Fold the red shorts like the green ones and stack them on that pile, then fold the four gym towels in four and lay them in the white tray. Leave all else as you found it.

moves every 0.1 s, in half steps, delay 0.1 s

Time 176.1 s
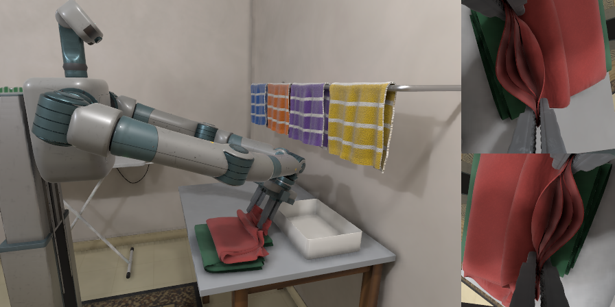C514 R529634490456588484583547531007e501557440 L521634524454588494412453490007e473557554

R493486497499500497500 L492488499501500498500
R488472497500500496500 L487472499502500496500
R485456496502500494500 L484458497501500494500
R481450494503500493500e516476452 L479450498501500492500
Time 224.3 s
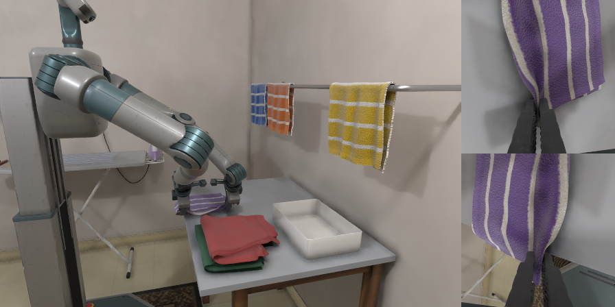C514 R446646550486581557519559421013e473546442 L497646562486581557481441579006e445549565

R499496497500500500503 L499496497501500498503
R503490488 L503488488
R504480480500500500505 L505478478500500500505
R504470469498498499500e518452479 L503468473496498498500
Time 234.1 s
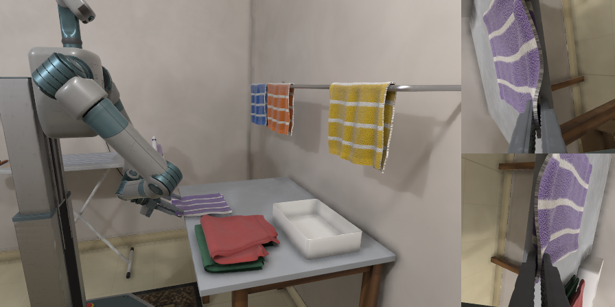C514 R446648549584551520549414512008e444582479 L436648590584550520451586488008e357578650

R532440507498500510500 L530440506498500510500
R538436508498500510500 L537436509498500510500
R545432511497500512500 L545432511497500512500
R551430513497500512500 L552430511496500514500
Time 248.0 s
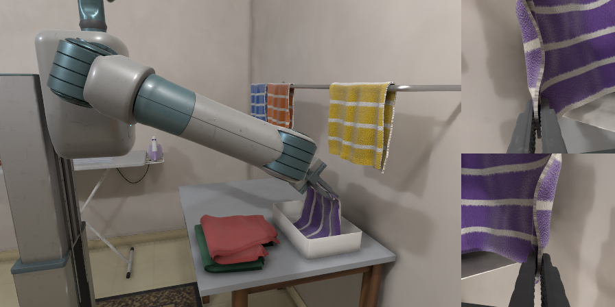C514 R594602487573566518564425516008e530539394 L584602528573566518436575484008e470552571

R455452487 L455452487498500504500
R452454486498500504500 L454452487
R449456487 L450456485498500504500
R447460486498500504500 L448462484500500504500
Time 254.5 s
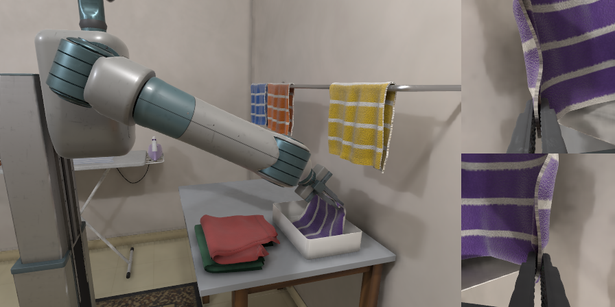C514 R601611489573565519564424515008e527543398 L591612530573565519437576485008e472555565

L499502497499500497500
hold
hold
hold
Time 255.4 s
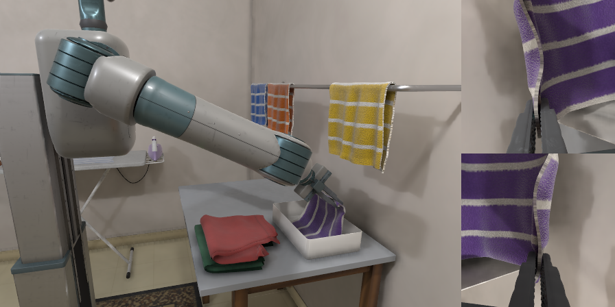C514 R599609489574565519563424515008e528542398 L589609529574565518437576484008e471555566

R454438487498500504500 L453438488498500504500
R447436486497500503500 L449434487498500504500
R442432484498500504500 L443432486498500504500
R437428484498500504500 L437428484500500504500e495466533
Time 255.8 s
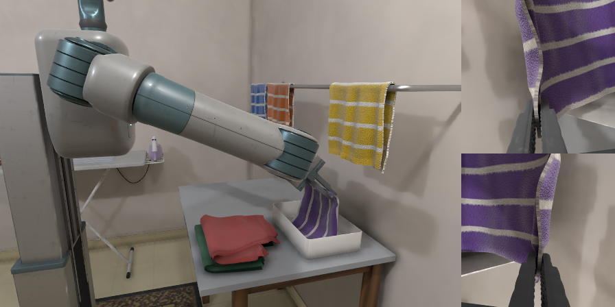C514 R591599487572567518565425516008e530538393 L582599528572567518435574484008e469552571

R436426481498500504500e515458480 L435426483500500504500e497462532
R438422482498500504500e515454485 L438422482500500504500
R449418482498502504500e516450487 L447418482498500504500
R457414484498502504500 L457414484498500504500
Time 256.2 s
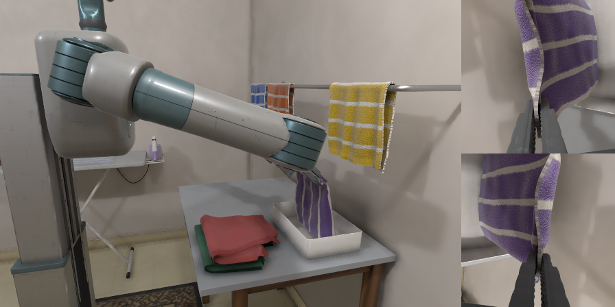C514 R581586484571568517566427516008e532532388 L571586525571568518434573484008e468546577

R467412486498500504500 L468412484498500504500
R473412486498500504500 L474412484500500504500
R478424480 L480424481
R483436473 L482438475
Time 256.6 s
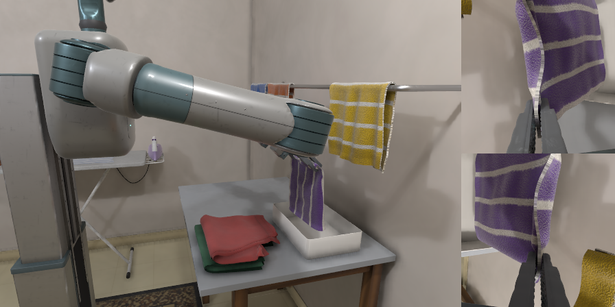C514 R575571482570570517568428517008e534524386 L566571523569570517432571483008e470540579

R490454463 L490454463
R495466456 L495466456
R498482464 L499478462
hold
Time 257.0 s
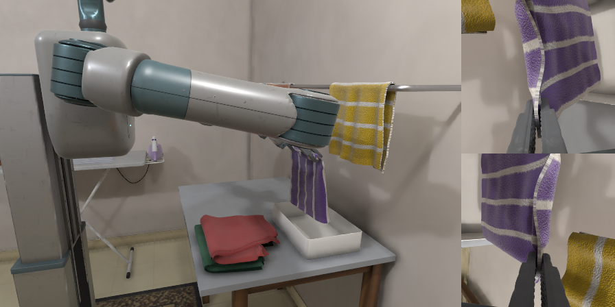C514 R574563477569570517568429517008e535519381 L564563518569570517432571484008e474536577

R499498493
hold
R497500501499500502500
hold
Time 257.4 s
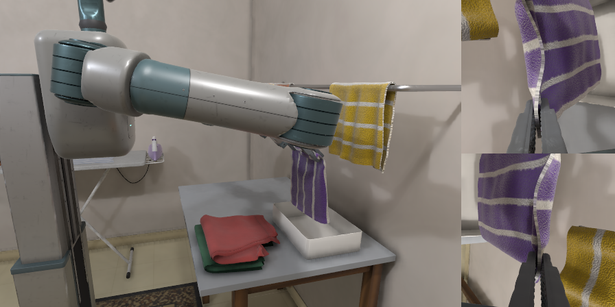C514 R574562475569570517568429517008e535518379 L564562516569570517432571484008e476536575

hold
hold
B499501500
B497506500
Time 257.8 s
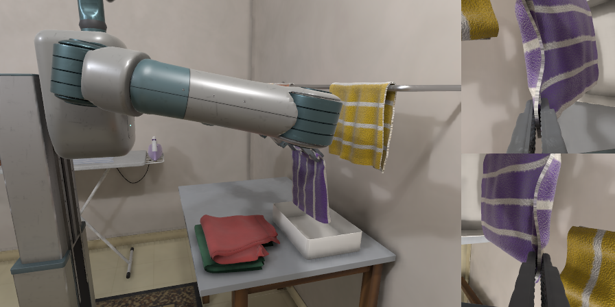C514 R574562475569571516569429517008e535518379 L564562515569570517432571484008e476536575

B493515500
B489524500
B485532500
B481540501
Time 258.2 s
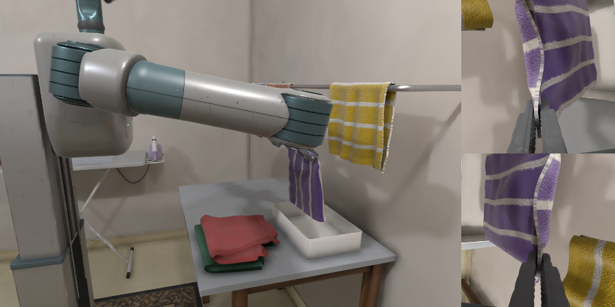C514 R569562480569571517569429516008e531518384 L560562521569570518431571484008e472536580

B477547501
B475552500
B473556500
B471559501
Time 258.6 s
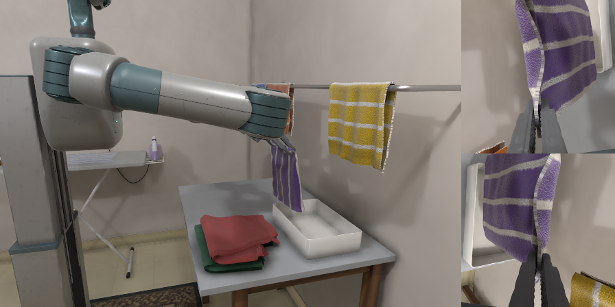C514 R554562499569571517569429517008e517518401 L544562540569570517432571484008e458536597

B470561501
B470562500
B470562500
B471560501
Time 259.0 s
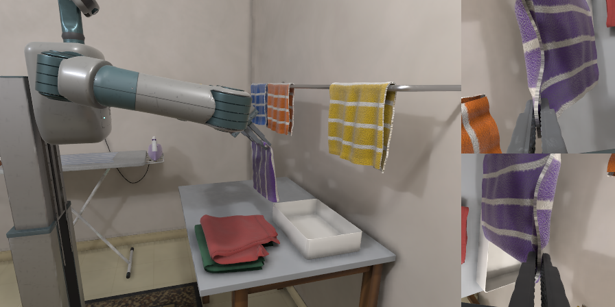C514 R535562522569571517569429517008e499518423 L525562562569570517432571484008e439536619

L499502497499500502500 B473557501
B475553501
B477548500
L500500496 B480541500
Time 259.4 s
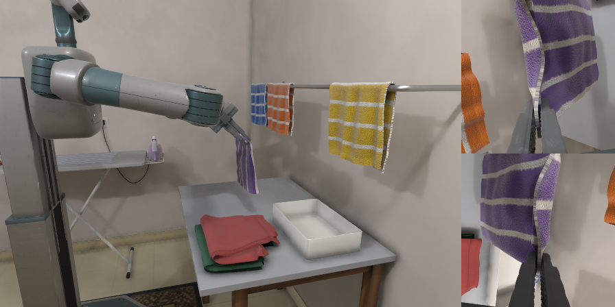C514 R518562543569571517568429517008e481518445 L508562584568571517431571483008e422536640

B483534500
B487526501
B491518501
B496509500
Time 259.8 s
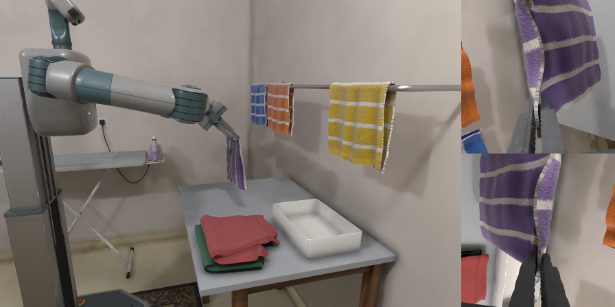C514 R508562555569571517568429517008e470518458 L498562596568571517431571483008e411536653

hold
hold
hold
hold
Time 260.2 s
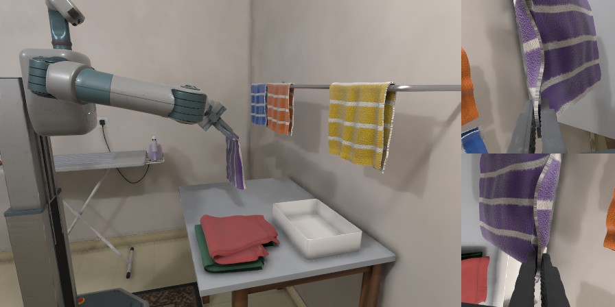C514 R508563555569571517569429517008e469518460 L498562596568571517431570483008e409536655

hold
hold
hold
hold
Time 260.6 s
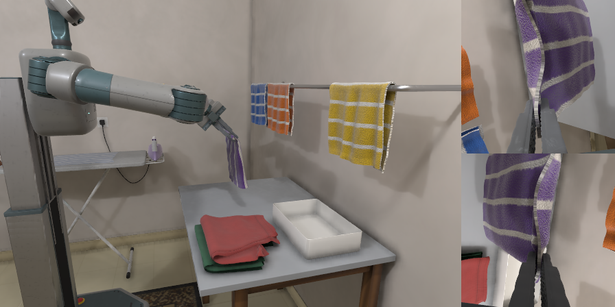C514 R507562556569571517568429517008e469518460 L497562596568571517431571483008e409536655

hold
hold
hold
hold
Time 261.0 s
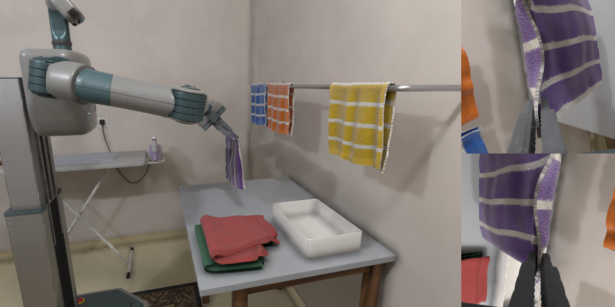C514 R507562556569571517569429517008e469518460 L497562596568571517431570483008e409536655

hold
hold
hold
hold
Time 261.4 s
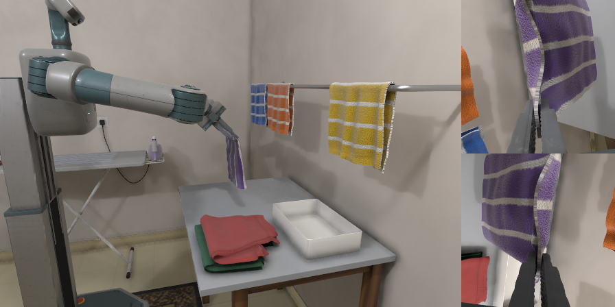C514 R507562556569571517569429517008e469518460 L497562596568571517431571483008e409536655

hold
hold
hold
hold
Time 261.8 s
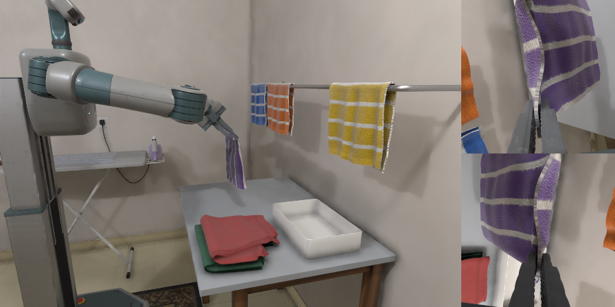C514 R507562556569571517569429517008e469518460 L497562596568571517431570483008e409536655

hold
hold
hold
hold
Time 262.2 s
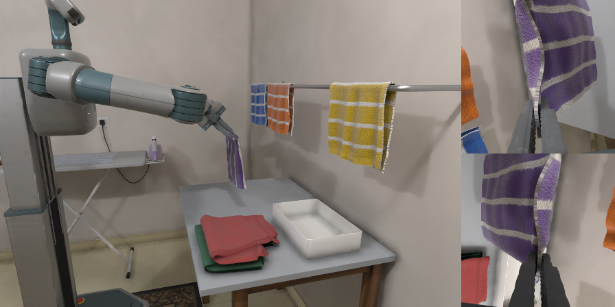C514 R507562556569571517569429517008e469518460 L497562596568571517431570483008e409536655

hold
hold
hold
hold
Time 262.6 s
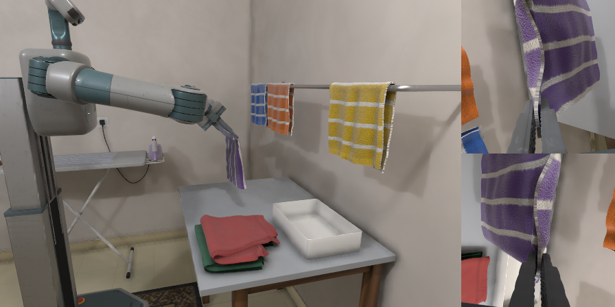C514 R507562556569571517569429517008e469518460 L497562596568571517431570483008e409536655

hold
hold
hold
hold
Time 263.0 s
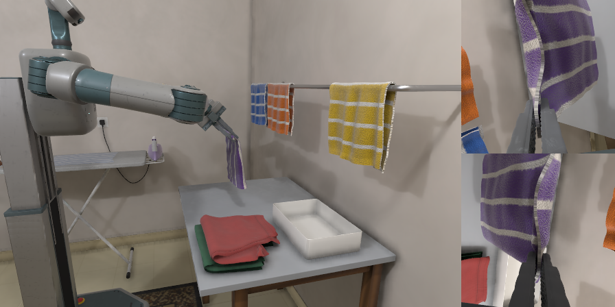C514 R507562556569571517569429517008e469518460 L497562596568571517431570483008e409536655

hold
hold
hold
hold
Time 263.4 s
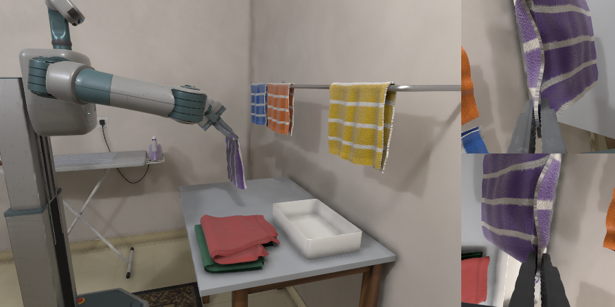C514 R507562556569571517569429517008e469518460 L497562596568571517431570483008e409536655

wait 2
R510508498 L510508498
R521518496 L521518496
R533526494 L533528494
R535532493 L535532493
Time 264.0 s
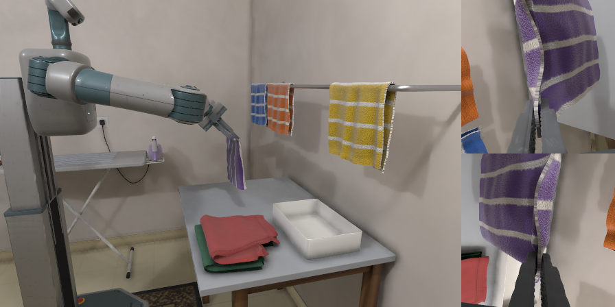C514 R509563555569571517569429517008e468518459 L499563596568571517431571483008e409536654

R535536493 L535536493
R534540493 L534538493
R532542492 L534542493
R530546491 L530546491
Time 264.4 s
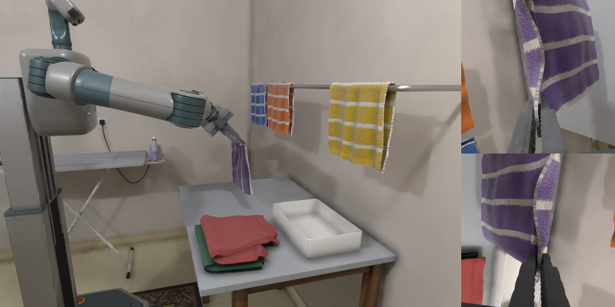C514 R515568555569571517569429517008e468521458 L505568595568571517431570483008e411538651

R526552490 L524552489
R521556487 L520556489499502497500
R514562487 L514564487
R508568486 L510568487
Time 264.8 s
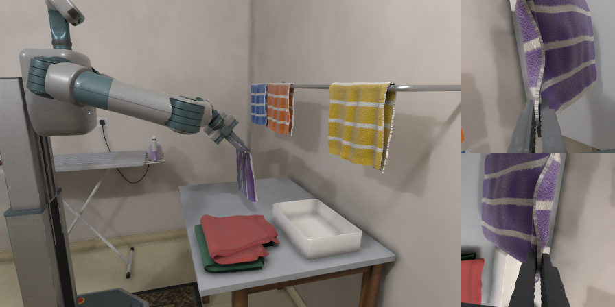C514 R520577553569571517569429517008e467526457 L510577594568571517431570483008e412542648

R503568488e491530496 L501568487
R494562489501500498500e491528496 L491562490501500498500
R469552487502500496500e489528491 L468550488502500496500
R444542484502500494500e487532486 L444542484502500494500
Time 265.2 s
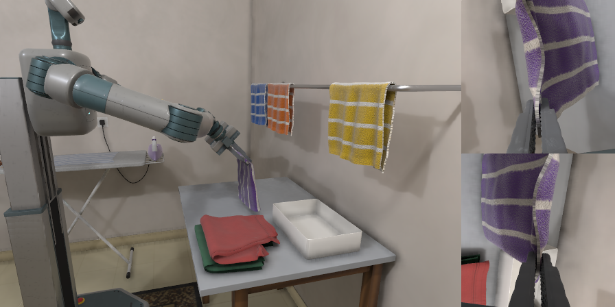C514 R522589551569571517568429517008e465531456 L512589592569570517432571483008e410548645

R427538482502500494500e485534480 L429536483503500493500
R424536480501502492500e484536482 L424536480501500492500
R427538482501500492500 L428538480501500492500
R430542481501500492500 L432542482
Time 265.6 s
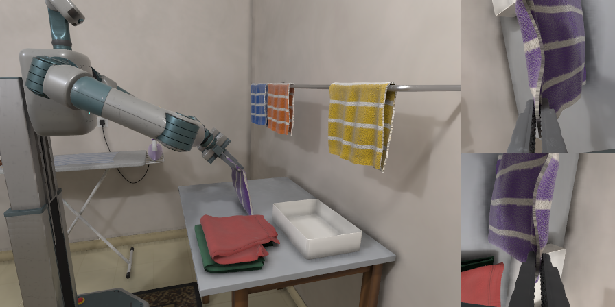C514 R511595548571568518566427516008e462538452 L501595589572568517434574484008e404555647

R434544482501500494500 L434546482502500494500
R435548483502500494500 L435548483503500493500
R437552484501500492500 L435552483503500493500e465536500
R439554485502500490500 L439554485501500492500e464534498
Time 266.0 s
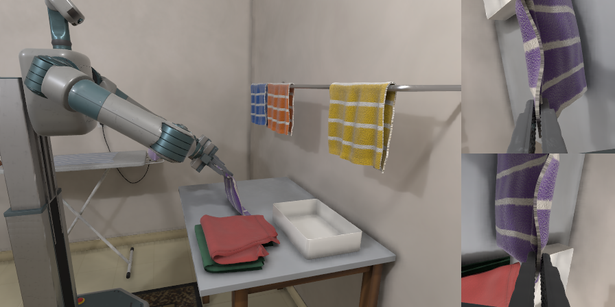C514 R501602546574565518563424516008e458545450 L492602586574565518437576485008e397562647

R441558486502500490500 L441556486501500492500e462536497
R443558486503500493500 L443560486501500492500e461538494
R443560486503500493500 L444560484501500492500e460538492
R444558484501500492500 L444558484503500493500e461536490
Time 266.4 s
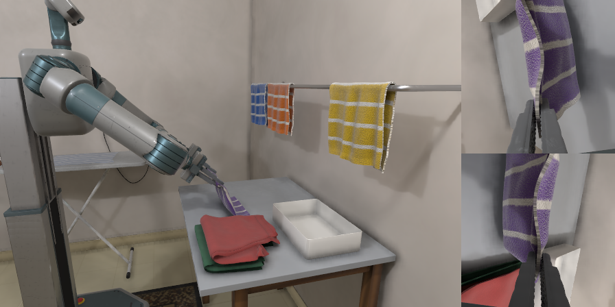C514 R490612543577561519559421515008e453554449 L480612584577561519441579485008e390568647

R444558484502500490500 L444556484504500491500e459536489
R445556485502500490500 L445556485502500490500e459534489
R447556486503500488500 L447556486503500488500e459534489
R451554488503500488500 L449556487503500488500
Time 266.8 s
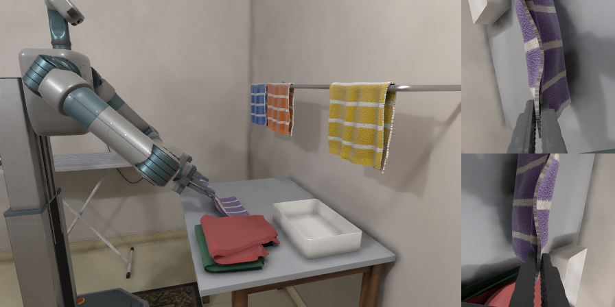C514 R481622541580557520555418514008e447562448 L471622581580557519445582487008e383575645

R451554488503500488500 L451556488503500488500
R453554488503500488500e467538506 L451554488503500488500
R453552488503500488500e469536506 L453550488503500488500
R455548489503500488500e469534506 L453548488502500490500
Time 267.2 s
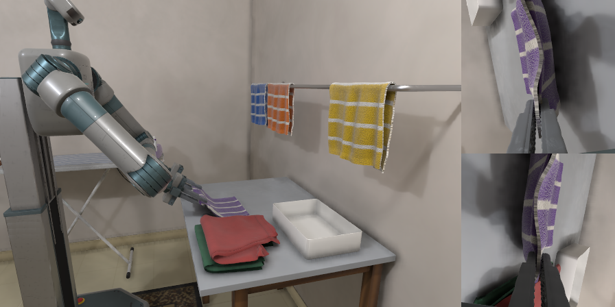C514 R473631539583551520550414512008e441570449 L463631579583551520450586488008e375581643

R455544489504500491500e468534504 L455544489502500490500
R455540487504500491500e468530504 L455540487504500491500
R455534487502500490500 L457534488504500491500
R455530487502500490500 L457530488502500490500
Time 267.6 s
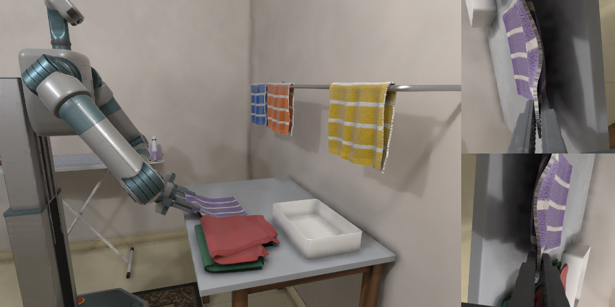C514 R466638537586547521545411511008e435576450 L456638578586547521455589489008e369586640

R456526490502500490500 L459526489502500490500
R459522489502500490500 L459522489502500490500
R461520490502500490500 L461518490502500490500
R467516490501500492500 L465516491
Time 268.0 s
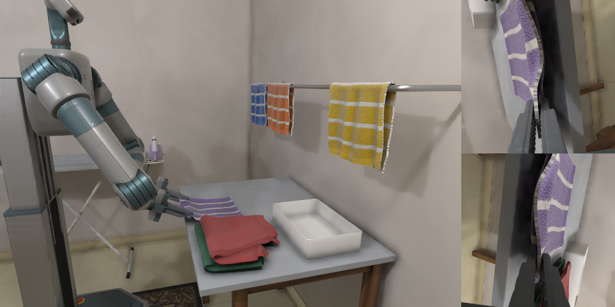C514 R458643535589541522540409510008e429581450 L448643576589541522460591490008e364589637

R476510494502500494500 L475512493502500494500
Le501502498
hold
hold
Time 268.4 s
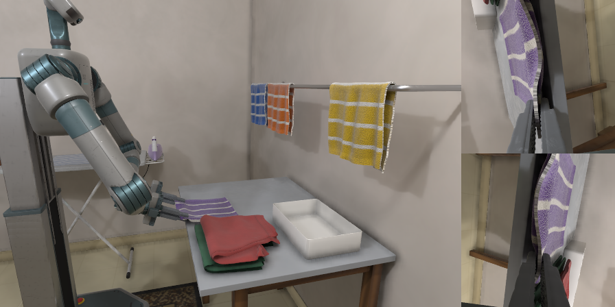C514 R454645534590538522537407509008e426584451 L444645575590538522464593491008e361591636

R498502499
L498500499
hold
hold
R497502501
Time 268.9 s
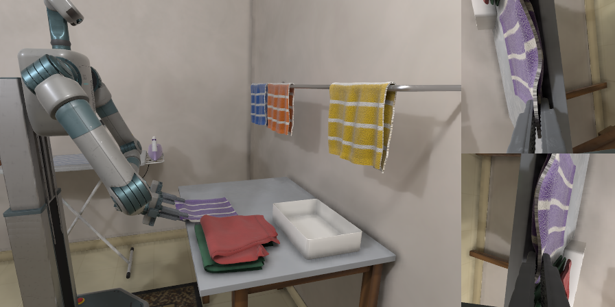C514 R453645534590538522537407509008e425584450 L444645575590537522464593491008e361591636

L497500501
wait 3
R508486501498500504500e520484498 L508488501498500506500
R518472503498500510500e534472493 L518474503497500512500
R530456506496500515500e546460489 L530458506496500515500
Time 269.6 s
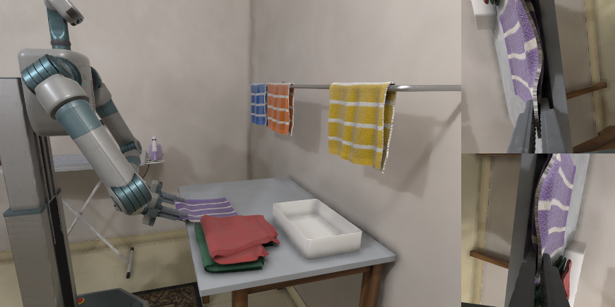C514 R453645534590538522537407509008e426584451 L443645575590537522464593491008e361590636

R535450509495500517500e548456486 L535450509495500517500
R539442510496500515500e549454486 L539442510495500517500
R543436512497500516500e550450491 L543436512496500515500
R546430515498500514500e553446494 L546432513496500515500
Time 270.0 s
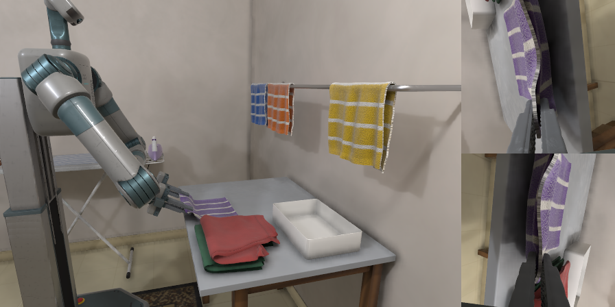C514 R459637535586547521546412511008e433577449 L449636576586547521454588488008e367586641

R551426518496500515500 L552426516496500515500
R552422520496500515500 L553424518496500515500
R553418523496500515500 L554418521496500515500
R553416523496500514500 L553416525496500514500e562446527
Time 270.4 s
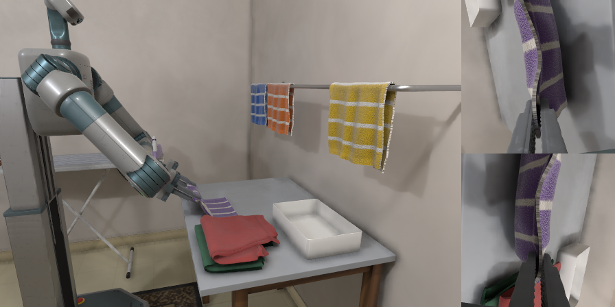C514 R468624538581555520553417513008e442568448 L458624579581556520446583486008e375580645

R554412525496500514500e555432513 L554412525497500512500
R554410525497500512500e554430517 L554410527497500512500
R554408527497500512500e552428520 L554408527497500512500
R551408528497500512500e548430521 L553406529497500512500
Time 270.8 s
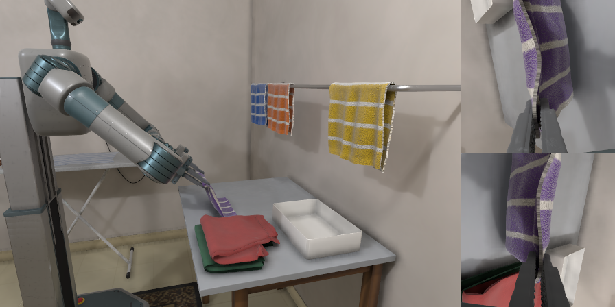C514 R477611542577561519559421515008e450558450 L467611583577561519440579485008e385571649

R551408528497500512500e544428523 L551406528498500510500
R549408528498500510500e541430522 L549408528499500508500
R546410529499500508500e537432525 L546410529499500508500
R544412530 L544412530
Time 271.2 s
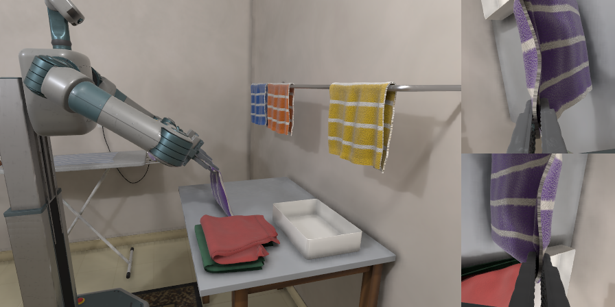C514 R486596547573567518565425516008e458546453 L476595587572567517435575484008e393560653

R541414531498500504500 L541414531498500504500
R537418531 L537420531
R534422532498500504500 L534422532499498502500
R530428532 L530428530
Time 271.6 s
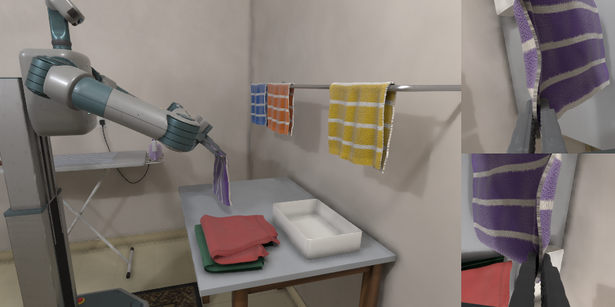C514 R495579552570569517567428516008e463537458 L485579593570569517433572484008e399550655

R527434529 L527434529499500502500
R521440527 L523442527499500502500
R517450522499500502500 L518450523499500502500
R512466514 L512466514
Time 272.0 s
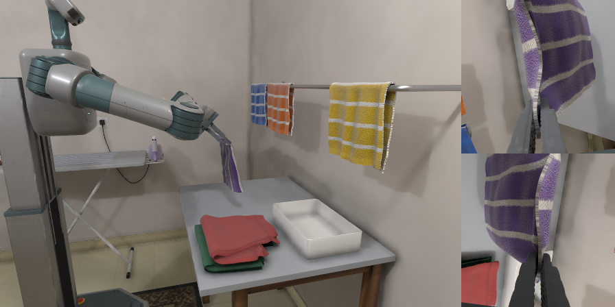C514 R500567558569570517568429517008e466530463 L490567598569570517432571483008e402543658

hold
R500496500
hold
hold
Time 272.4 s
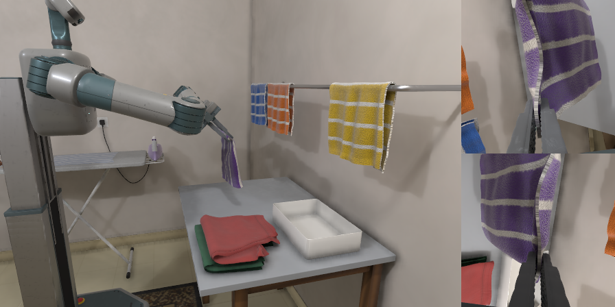C514 R502563560569571517568429517008e467527465 L492563600569571517432571483008e403540659

hold
hold
hold
B502497500
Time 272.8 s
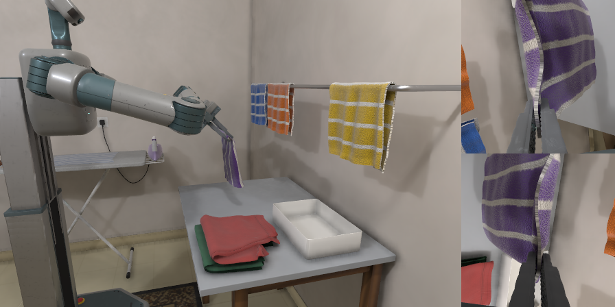C514 R502563560569570517568429517008e467527465 L492563600569571517432571483008e403540659

B505490500
B509480500
B514471499
B518464499
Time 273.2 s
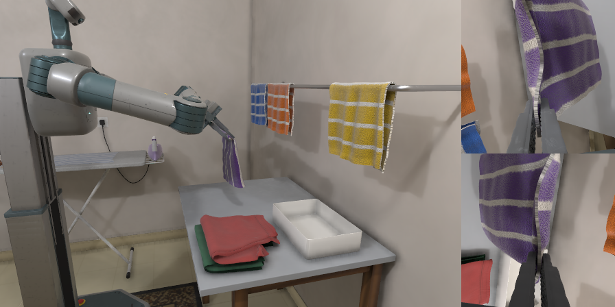C514 R504562557569570516568429517008e470527462 L494563598569570516432571482008e406540655

B522457499
B525451499
B527446499
B528442499
